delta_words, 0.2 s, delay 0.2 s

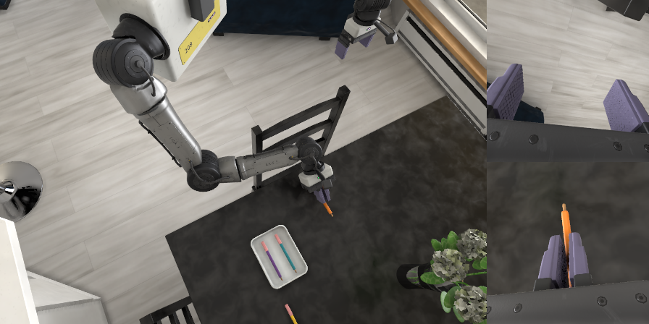R 266 968 241, 36 62 -70, -89 0 -46, 8. L 359 787 696, -1 99 -13, -84 -8 -54, 94. Base. Camera 1774, 1 94 35, 100 -1 0

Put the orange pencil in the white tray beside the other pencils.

R left 53 up 21 near 67 tipaway 0 close 7 L left 1 B500500500
